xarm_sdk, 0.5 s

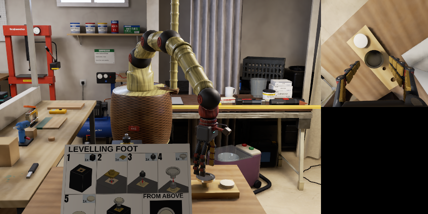R 710 425 111, -1 -1 -100, 92 -40 0, 96. Camera 1952 456 666, -96 -16 -25, -17 99 0
arm.set_servo_cartesian([709.8, 424.8, 111.3, -179.7, 0.7, 66.6])
arm.set_gripper_position(620)

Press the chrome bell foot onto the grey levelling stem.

arm.set_servo_cartesian([709.2, 425.2, 103.4, -179.8, 0.4, 66.6])
